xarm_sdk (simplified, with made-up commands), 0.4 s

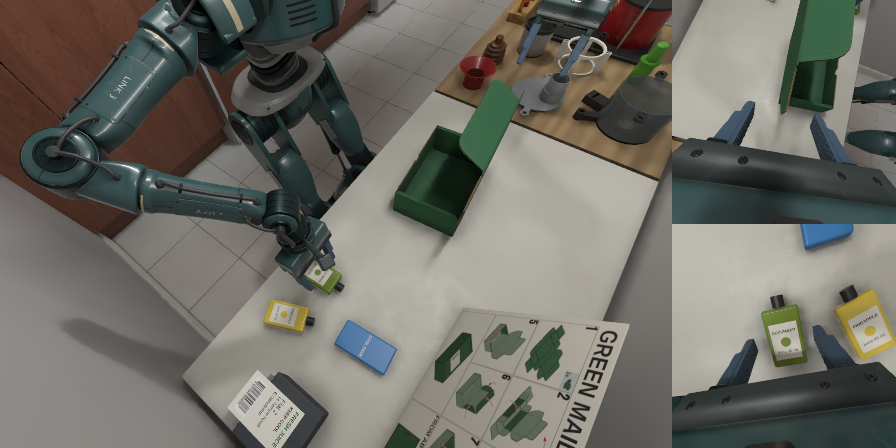R 371 -374 50, 21 2 -98, 7 -100 -1, 74. L 535 199 251, 4 -60 -80, -100 -9 2, 74. Base. Camera 599 -526 710, -35 35 -87, 79 61 -8
right.set_servo_cartesian([370.6, -374.4, 49.6, -179.7, -12.3, 4.0])
right.set_gripper_position(569)
left.set_servo_cartesian([535.5, 198.9, 251.3, 178.6, -36.9, -84.0])
left.set_gripper_position(573)
base.move(0.0, 0.0, 0.0)

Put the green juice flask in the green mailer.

right.set_servo_cartesian([370.3, -374.6, 13.4, -179.7, -12.3, 3.8])
left.set_servo_cartesian([535.5, 199.0, 251.2, 178.6, -36.9, -83.9])
